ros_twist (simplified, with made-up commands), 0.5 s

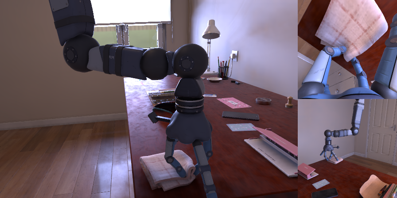R 278 -119 788, 0 0 -100, 98 21 0, 14, tips 0 -15 147, 115 0 129, 0 15 147, -115 0 129. Base. Camera 201 -541 1085, -2 96 -28, 100 1 -4

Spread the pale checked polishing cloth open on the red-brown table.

twist: {linear: {x: -0.008, y: -0.002, z: 0.001}, angular: {x: 0.00, y: 0.00, z: 0.00}}
gripper: {position: 0.000}
thumb: {thumb_x: 0.000, thumb_y: 0.013, thumb_z: -0.007}
index: {index_x: -0.018, index_y: 0.000, index_z: 0.016}
middle: {middle_x: 0.000, middle_y: -0.018, middle_z: -0.010}
ring: {ring_x: 0.018, ring_y: 0.000, ring_z: 0.016}
cmd_vel: {linear: {x: 0.000, y: 0.000}, angular: {z: 0.000}}
